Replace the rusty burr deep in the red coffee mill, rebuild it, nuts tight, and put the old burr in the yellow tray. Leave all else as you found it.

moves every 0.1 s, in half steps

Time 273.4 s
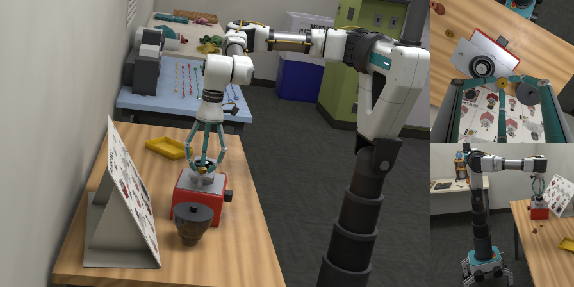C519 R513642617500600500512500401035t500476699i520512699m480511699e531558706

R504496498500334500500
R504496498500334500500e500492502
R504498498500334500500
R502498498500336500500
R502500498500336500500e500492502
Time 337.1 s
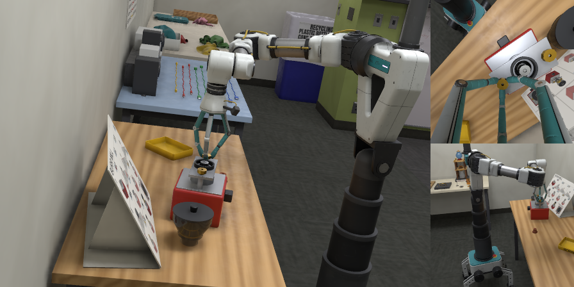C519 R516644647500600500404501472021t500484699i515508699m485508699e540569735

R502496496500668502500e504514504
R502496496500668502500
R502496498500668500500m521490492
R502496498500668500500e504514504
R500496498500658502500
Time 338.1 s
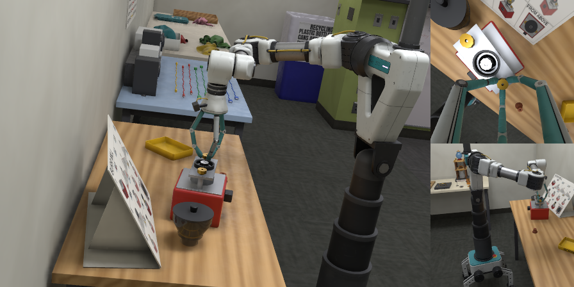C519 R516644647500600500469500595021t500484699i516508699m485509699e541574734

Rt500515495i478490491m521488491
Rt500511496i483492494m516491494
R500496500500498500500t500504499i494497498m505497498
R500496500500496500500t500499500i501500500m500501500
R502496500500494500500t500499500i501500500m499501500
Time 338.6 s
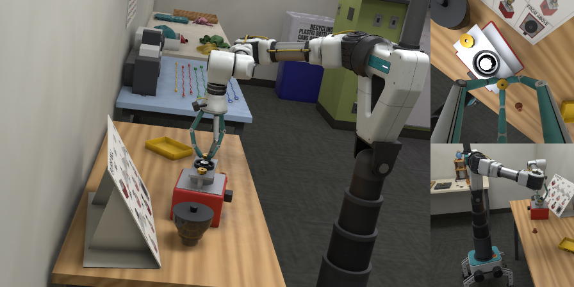C519 R516644647500600500468500595025t500482699i517509699m484510700e541573735

R502496498500486500500t500499500i502501500m499501500
R502492498500446500500t500498500i502501500m499501500
R502488500500400500500t500496500i504502500m496502500e498482504
R502486500500362500500t500496500i503502500e498478506
R502488500500344500500t500497500e498476506
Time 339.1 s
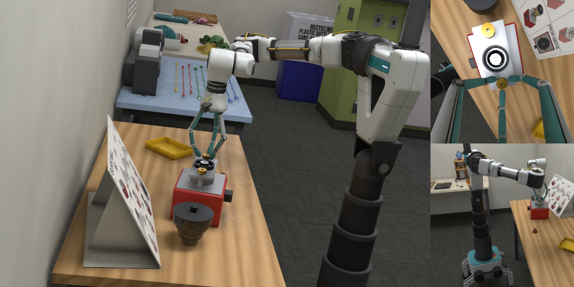C519 R515643647500600500425500566034t500477699i521511699m479512700e541571735

R504494500500336500500e498480502
R504496498500334500500
R504498498500334500500
R504498498500334500500
R502496498500334500500
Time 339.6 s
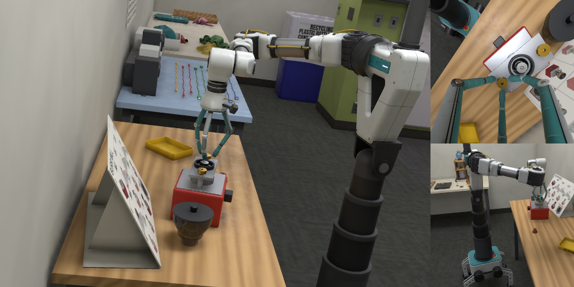C519 R515642647500600500407500462035t500477699i521512699m479512700e540568735

R502496498500334500500e498482502
R502496500500334500500t500499500
R502498500500334500500
R502498500500334500500
R504498498502334500500e498484500
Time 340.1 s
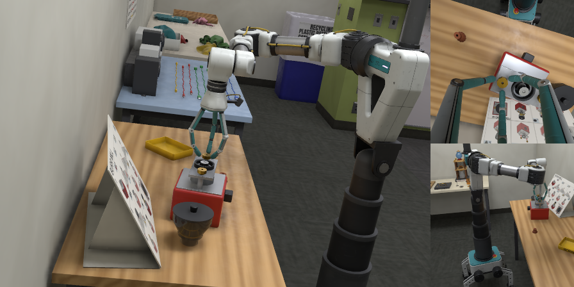C519 R515642647500600500493500400036t500476699i521512699m479512700e540566735

R504498498502334500500
R504498498500334500500
R502498498500334500500
R502498500500334500500
R502498498500334500500e500488504
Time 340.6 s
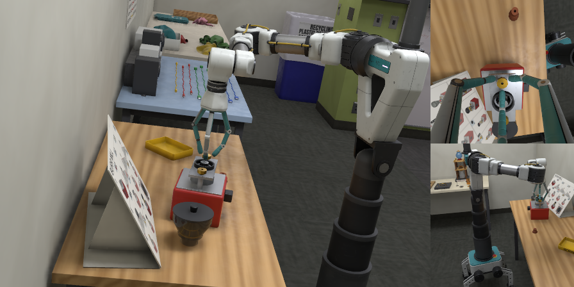C519 R515642647500600500587500450036t500476699i521512699m479512700e539564735

R502498498500334500500
R502498498500334500500
R502500498500334500500
R502504500500334500500e500490502
R504508500500344500500
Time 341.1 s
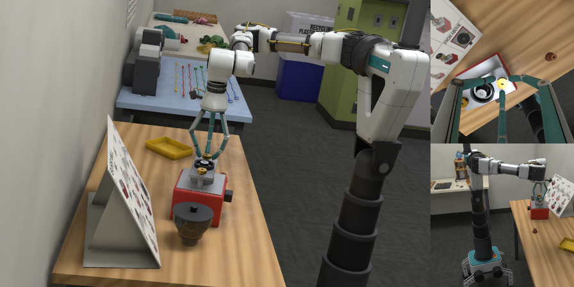C519 R515643647500600500583500556036t500476699i521512699m479512700e539562735

R504508500500384500500
hold
R502500498
hold
hold
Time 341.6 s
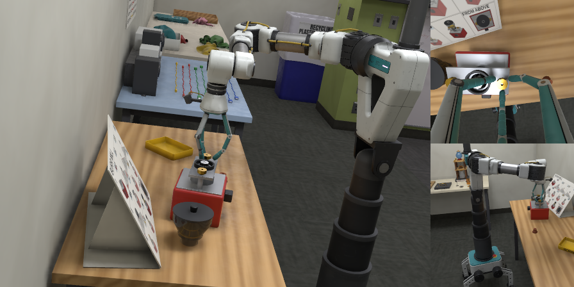C519 R515644647500600500555500584036t500476699i521512699m479512700e539561735

hold
Rt500502500i498499500m503498499
Rt500504500i496498500m505497499
Rm505497500
Rt500504500i496498500m504498500
Rt500504500i496498500m504498500
Rt500504500i496498500m500500499
Rt500502499i497499499m503498499
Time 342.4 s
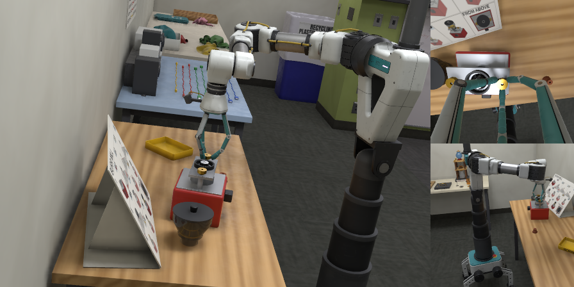C519 R515644647500600500555500583024t500481699i515509699m484509699e539561735

Rt500508497i490494496m512493496
Rt500511496i486491494m516491494
Ri486492495
R502498498500508500500
R502498498500548500500m514493495
R502498498500598502500
R502498500500638502500e502508502
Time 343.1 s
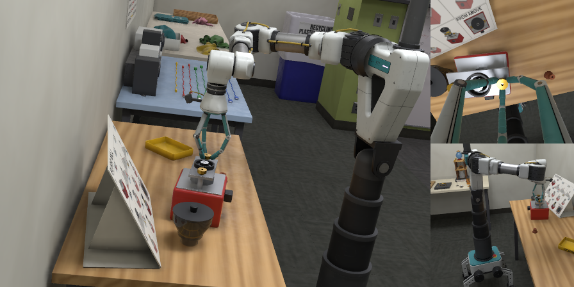C519 R516644647500600500570500571022t500482698i515508699m485509699e539562735

R502498500500656502500
R502498500500664500500
R502498500500666500500t500511497i483491494m516490495
R502498500500668500500t500513496i481490492m518489493e502508502
R502498500500668500500t500514495i479489491m520488492
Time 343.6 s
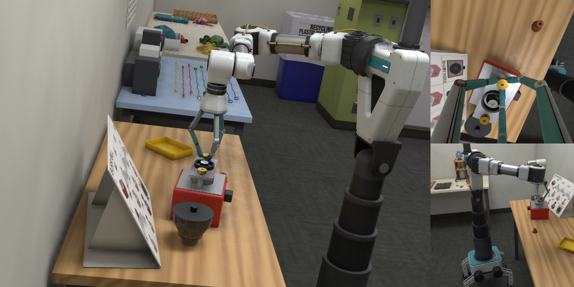C519 R515644647500600500596500472022t500483698i515508699m485509699e539564735

R502498500500668500500
R502498500500666500500
R504498498500666500500
R504498498502666500500e502512502
R504498498502668500500
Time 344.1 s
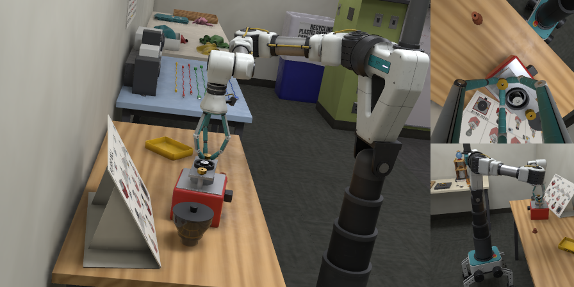C519 R515644647500600500516500401021t500483698i515509699m485508699e540567735

R502498498500668500500
R502498498500668502500
R502498498500666502500e504514504
R502498498500666500500
R502498498500666500500
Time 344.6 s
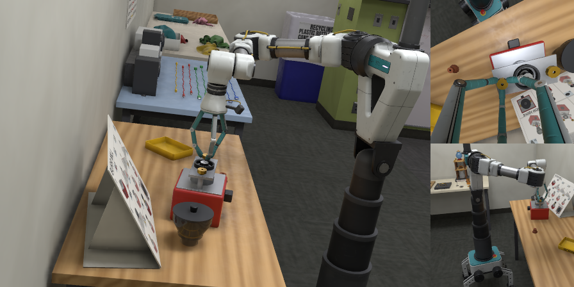C519 R515644647500600500418500442021t500483698i515508699m485508699e540569735

R502498498500668500500e504514504
R502498498500668500500
R502498498500668500500t500514496m521490492
R502498498500668500500
R502498498500668502500e504516502
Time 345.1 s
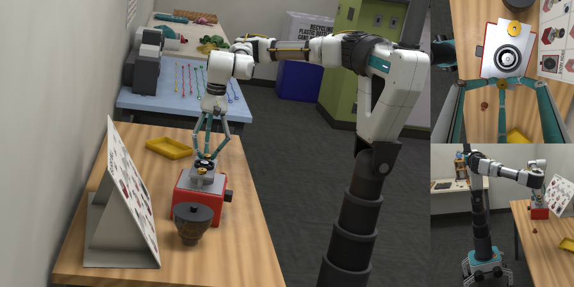C519 R515644647500600500413500549021t500483698i515508699m485508699e541573735

R502498498500658502500
R502498498500618502500
hold
R502498498500530500500
hold
